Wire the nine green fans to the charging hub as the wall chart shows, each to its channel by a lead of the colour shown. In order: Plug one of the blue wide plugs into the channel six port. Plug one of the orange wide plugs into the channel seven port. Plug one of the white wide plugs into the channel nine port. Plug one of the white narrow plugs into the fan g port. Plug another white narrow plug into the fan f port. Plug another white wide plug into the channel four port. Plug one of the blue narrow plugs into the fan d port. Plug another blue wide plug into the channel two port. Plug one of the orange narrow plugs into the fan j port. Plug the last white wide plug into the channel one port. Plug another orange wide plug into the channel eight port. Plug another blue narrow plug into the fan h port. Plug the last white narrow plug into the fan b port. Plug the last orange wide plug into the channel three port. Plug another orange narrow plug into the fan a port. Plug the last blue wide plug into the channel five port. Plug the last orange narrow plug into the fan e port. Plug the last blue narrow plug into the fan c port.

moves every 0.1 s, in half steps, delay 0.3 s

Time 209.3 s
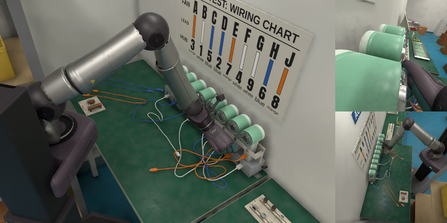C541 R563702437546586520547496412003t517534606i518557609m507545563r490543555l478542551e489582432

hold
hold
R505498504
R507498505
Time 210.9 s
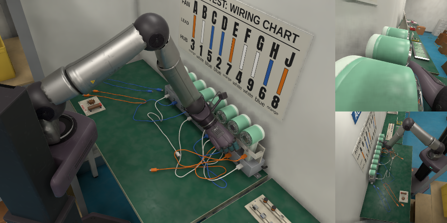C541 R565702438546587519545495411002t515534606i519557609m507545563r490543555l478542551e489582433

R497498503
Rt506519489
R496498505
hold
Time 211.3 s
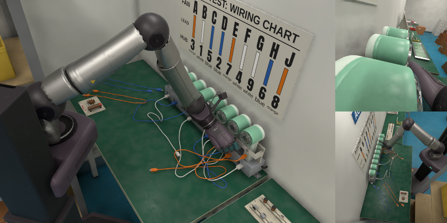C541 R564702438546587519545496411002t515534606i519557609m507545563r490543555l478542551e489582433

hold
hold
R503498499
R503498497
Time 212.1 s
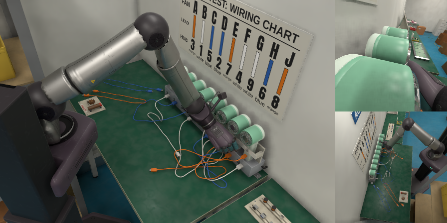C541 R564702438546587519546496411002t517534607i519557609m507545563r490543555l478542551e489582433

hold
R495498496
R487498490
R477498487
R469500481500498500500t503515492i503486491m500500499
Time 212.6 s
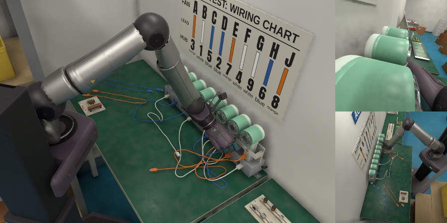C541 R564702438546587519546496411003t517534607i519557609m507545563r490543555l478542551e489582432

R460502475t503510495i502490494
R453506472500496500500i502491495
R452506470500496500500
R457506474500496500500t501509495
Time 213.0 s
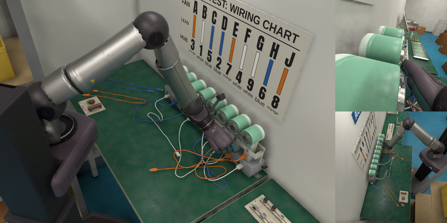C541 R562702437546587520546496411003t518534607i518557609m507545563r490543555l478542551e489581432

R469504481500496500500
hold
hold
hold
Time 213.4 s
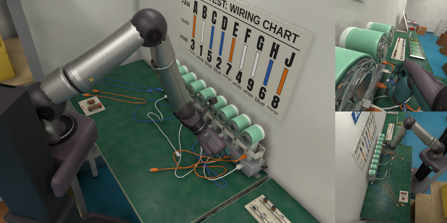C541 R555703432546587520548495412003t520534607i519557609m507545562r490543555l478542551e488579431

R498498499
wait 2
R486498486
R473498472
R460500456500502500500
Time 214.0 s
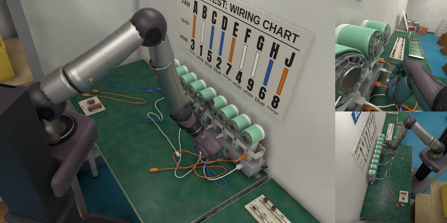C541 R553703431545587521549496413003t520534607i519557609m507545562r490543555l478542551e488578431

R454502449500508500500
R454506443500518500500e503496482
R458512440499530502500t500509495m500500501e507506488
R466518441499540502500e511514494
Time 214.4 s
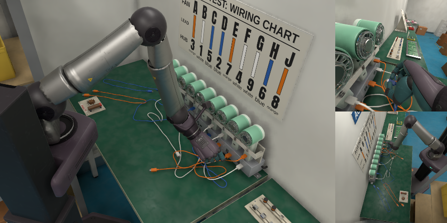C541 R549703427545587521548496413003t520534607i519557609m507545562r490543555l478542551e487577430

R472522447498546504500e513520499
R477524452498550504500
R478526452500552506500
R479526450500552506500
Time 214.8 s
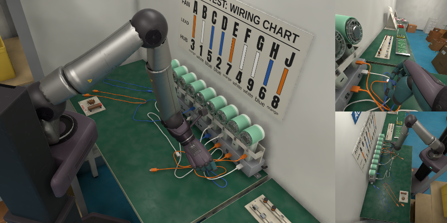C541 R543705417548587513533496406003t520534607i519557609m507545563r490543555l478542551e488578428

R479526450500552504500
R478530452500550504500
R479534457500544504500
R481538466501532503500
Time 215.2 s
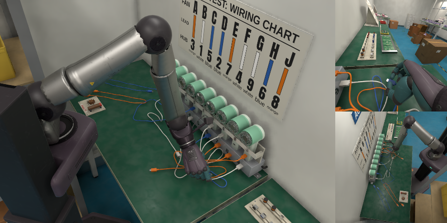C541 R539710409547588499505496400003t520534607i519557609m507545563r490543555l478542551e491582427

R484540476501518503500t499509495
R484536485
R487532488
R492520493
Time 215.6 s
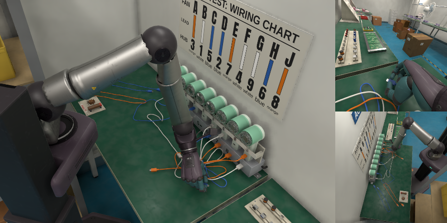C541 R536716402544589489482496402003t520534607i519557609m507545563r490543555l478542551e494587424

R495512496t499507497i501493496
Rt500502499i501498499
Rt500499500i500501500
Rt500497500i500503500
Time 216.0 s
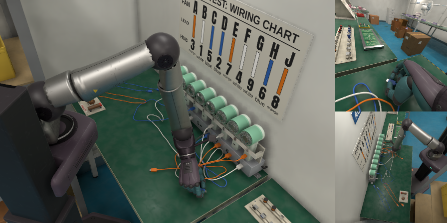C541 R535721400543590488480496402003t519534607i519557609m507545563r490543555l478542551e496592424

Rt500496500i499504500
hold
hold
hold
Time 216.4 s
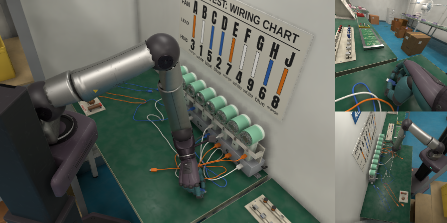C541 R534721400543590488480496402005t520532607i519558609m507545563r490543555l478542551e496592424

R497498501501502498500
R495500502502504501500
R492500503504508502500
R490502504506510502500t499503500i500501500m500499505r500499502l500499501
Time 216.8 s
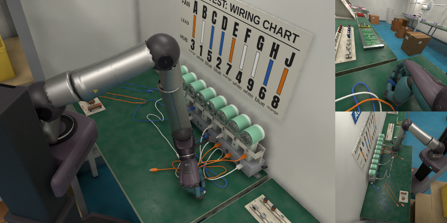C541 R534721400543590488480496402009t520529607i518561609m507545563r490543555l478542551e496592424

R488502504507510503500t498503500m500499506r500498506l501498505
R490502503506508502500i500501499m500500506r500498505l500498504
R493500501m500499505
Rr500500502l500500502
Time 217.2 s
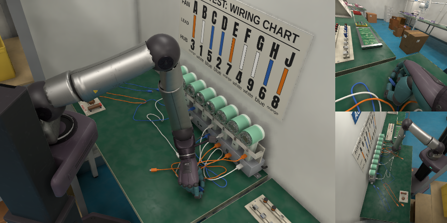C541 R533721401542590488476498403008t519530607i518561609m507545565r490542556l478541551e497592423

Rr500500502
hold
Rr500500502l500500502
hold
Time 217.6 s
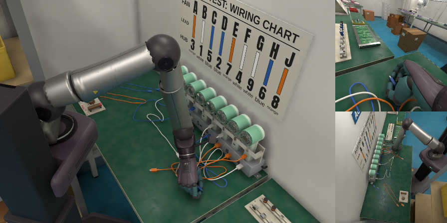C541 R533722401541591489473500404006t518532607i518562608m507543572r490541561l478540556e497592422

hold
hold
Rt500497500i499504500m500500501l501499500
Rt499489500i498512500m500500502r500499501l501499501
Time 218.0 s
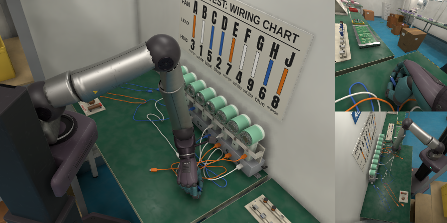C541 R533722401541591489473500404005t518532607i518562608m507543572r490541563l478540558e497592422

Rt498488500r500500502
Rt498490500r500500502l500500501
Rt499493500l500500501
Rt499495500i500501500m500500501
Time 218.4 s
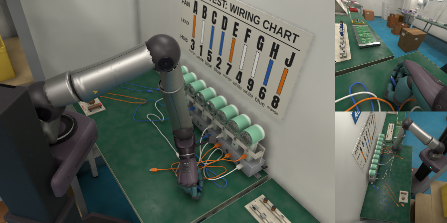C541 R533722401541591489473500404015t518526607i517569608m507543573r490540564l479539558e497592422

hold
hold
Rt500501500i500497500
R496492500500506500500t500504500i500496500
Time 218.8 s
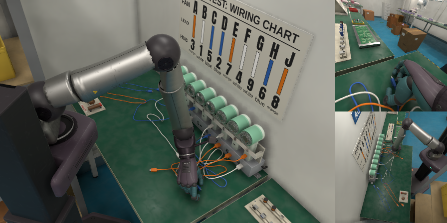C541 R533722401541591489473500404026t516518606i516574608m507543574r490541566l479539559e497592422

R492480503500516500500
R490468504500524500500t500504500
R489462506500530500500t501503500
R486462507500530500500t500499500i500498500
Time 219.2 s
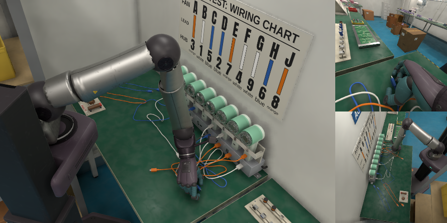C541 R532721401540591488472500404023t516520606i517571608m507543574r490541566l479539559e497592422

R489464506500528500500t500506498i501491497m500500498r500500498l500500498
R491474505500520500500t500501500i500501500m500501500r500499500l501500500
R495484502500512500500r500500501
R496494500m500500501l500500501
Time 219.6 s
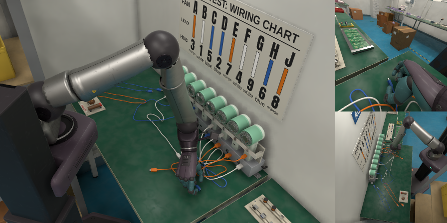C541 R531715402538591482457500410019t517522606i517569608m507543574r490541566l479539559e496589420

Ri500502500
hold
hold
R491494505503510497500t500503500i500497500
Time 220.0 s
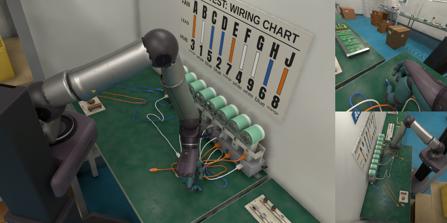C541 R530713403537591479451500413018t517524606i517570607m507544574r490541566l479539559e495587419

R484492508507520494500t500503499i500498499r500500499
R477488514512530492500t501508498i501493498m500500497r500500497l500501498
R472486517513536490500t500502499i500498499m499500500r500500499l501500500
R472486517513536490500t501506498i501493498m500500498r500500498l501500498
R474486515510534491500t500498501i500500501m500500501r500500501l500500501
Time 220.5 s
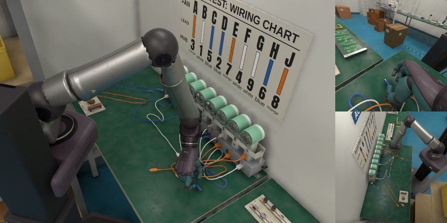C541 R529712404537590479446503416015t517526606i517568607m507543574r490541566l478539559e495586418

R483490510507522494500t500497501i499502502m500500501r500500502l500500501
Ri499504502r500500502
R496498500t500498501
hold
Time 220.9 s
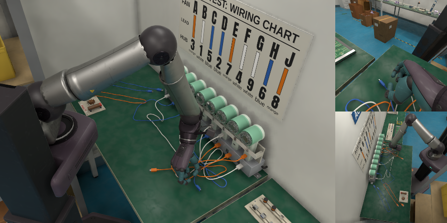C541 R525710406538590477431511429009t517530605i518564606m506543573r490540565l479539558e494584416

hold
R502514484t500505500i500495500
R506528468501502498500
R508540458
R507542462i500496500
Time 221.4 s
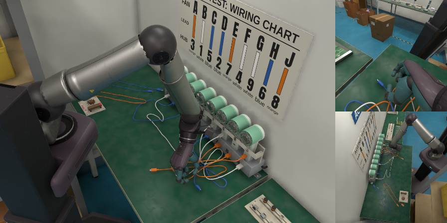C541 R524710407538590477429512431013t517527607i517567608m506543574r490540566l479539560e494583416

R504540474t500501500
R503534486t500498500i500499500
R503522497t501502498i501495498m500500499r500500499l500500499
R506510502t500502500i500499500m500500501r499500500l501500500
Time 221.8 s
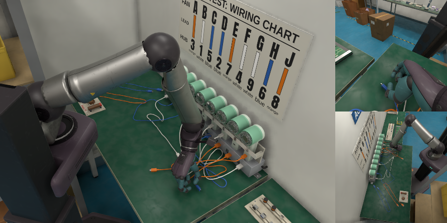C541 R525716401538590477428513432006t517532606i518562608m506543574r490540566l479539560e496587414

R509502506503500499500t500504499i501496498m500500499r500500499l500500499
R510500506503498497500t500507498i501493497m500500497r500500497l500500498
R510500506504496495500t499499501i500501500m500501501r500500501l500500501
R512500507505496493500t499496502r500500501l500500501
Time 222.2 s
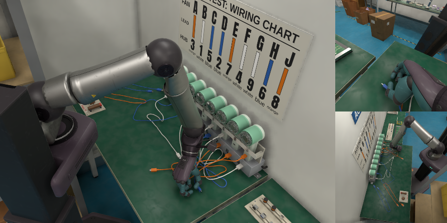C541 R527720400538590477428513432002t518534605i518559607m506543574r490540566l479539559e498591414

R510500506t499494503i499505502m500500502
R511502505503498497500t499495503m500500501
R511504505500500500500
R509506504499500502500t499496503
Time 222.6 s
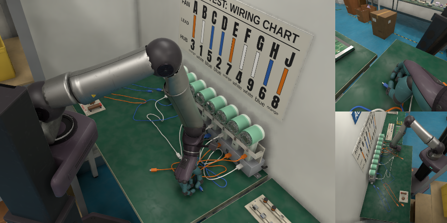C541 R529720402541589480430516431001t518535605i519559607m506544574r490540566l479539559e497591413

R505506504
R505506504t499495503
R509506504500500500500
R515504506501500498500t499494504
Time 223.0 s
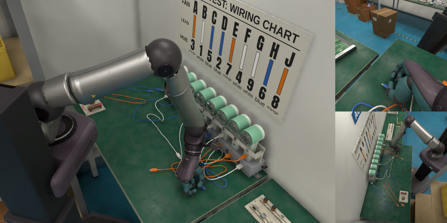C541 R530720402541589480430517431001t518535605i518560607m506544575r490540566l478539559e498591413

R515504506
Rt499492504
R503506503t498493504
Rt498493504
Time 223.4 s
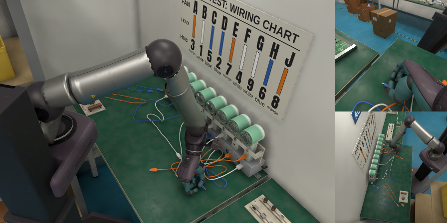C541 R531720403541589480430517431001t518536605i518560607m506544575r490540566l478539559e498591413

hold
Rt497494504
R501498503
R501486503t497494503
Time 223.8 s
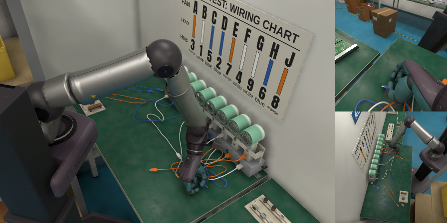C541 R532720403542589480430518431003t519534606i518560607m506544575r490540566l478539559e498591414

R504472512498496504500t496485504i499507500
R504462528498494510500t498489501
R506458543496492516500t501498498
R507462552495490517500t502504497
R507472546496490516500
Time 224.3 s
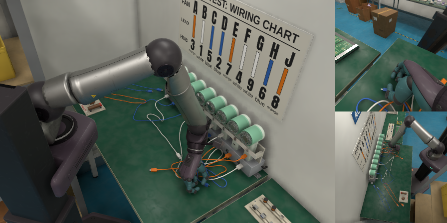C541 R533718404541589481430517431010t516527609i518561607m506544575r490540566l478539559e497590413

R503482529t501503499
hold
hold
hold
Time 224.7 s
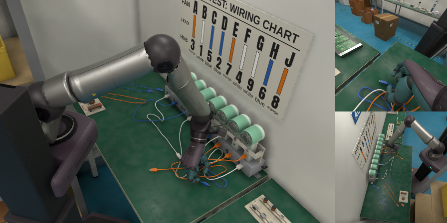C541 R534712411535592481433510427015t517525607i517567607m506544575r490540566l478539559e497589416

hold
R505510489501494498500
R509520478503486497500
R514532467504478495500
R515538463507476494500
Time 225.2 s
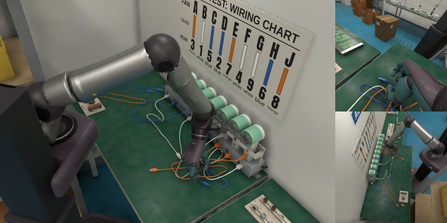C541 R534711413533592481433508426013t517527607i517567607m506544575r490540566l478539559e496589416

R509538471504482495500
R505534483503488497500
R501522492
hold
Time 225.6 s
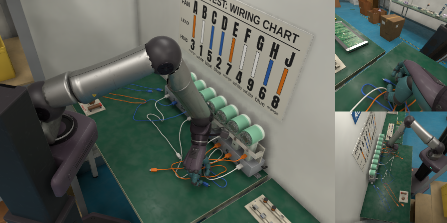C541 R536716409536592486441511420013t517527607i517567607m506544575r490540566l478539559e497590415

R498502495
R494500493
R491498490
R491498490
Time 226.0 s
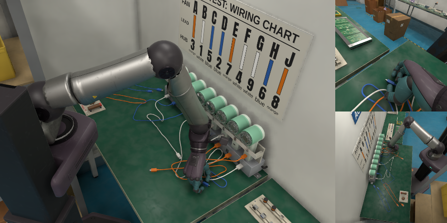C541 R537720407538592489445513417013t517527607i517567607m506544575r490540566l478539559e498593414

R491498490
R491500490
R491500490
R491500490
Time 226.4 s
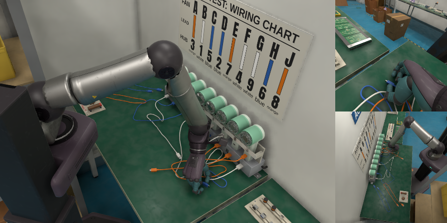C541 R537720405538592489445513417013t517527607i517567607m506544575r490540566l478539559e498592414

R491498490
R491500490
hold
hold
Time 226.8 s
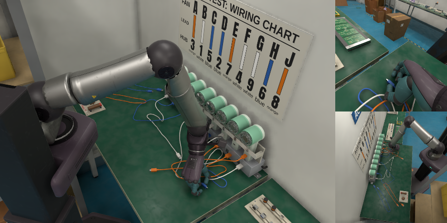C541 R536721404538592489445513417013t517527607i517567607m506544575r490540566l478539559e498592413

hold
hold
R498498499
hold
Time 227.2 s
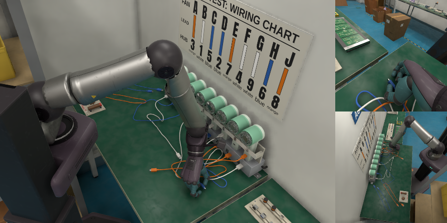C541 R535721403538592489445513417013t517527607i517567607m506544575r490540566l478539559e498591413

hold
hold
hold
hold
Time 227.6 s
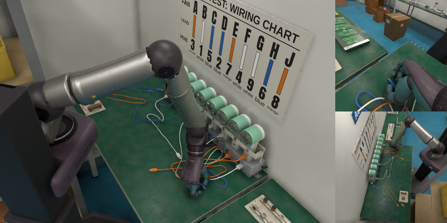C541 R535721403538592489445513417013t517527607i517567607m506544575r490540566l478539559e498591413

R498498504500508500500
R498500506501518503500
R498500510501526503500
R498500510501528503500
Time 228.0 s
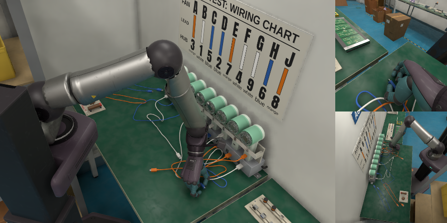C541 R535721403538592489445513417013t517527607i517567607m506544575r490540566l478539559e498591413

R500500511501528503500
R500500511501528503500
R500500511501528503500
R500500511501526503500
